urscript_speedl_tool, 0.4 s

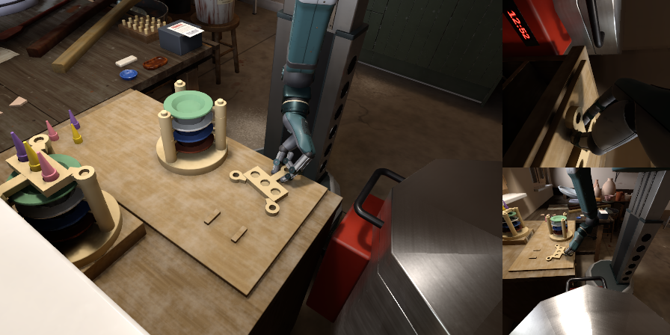R 98 548 546, -53 75 -39, 60 0 -80, 6, tips 15 31 124, 16 61 125, 7 44 69. Camera 1294, 4 70 72, 100 -5 0

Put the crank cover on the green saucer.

speedl(in_tool([-0.006, 0.018, 0.002, 0.21, 0.50, 0.29]), a=5)
rq_move(255)
set_thumb([0.000, 0.000, 0.000])
set_index([0.000, 0.000, 0.000])
set_middle([0.000, 0.000, 0.000])
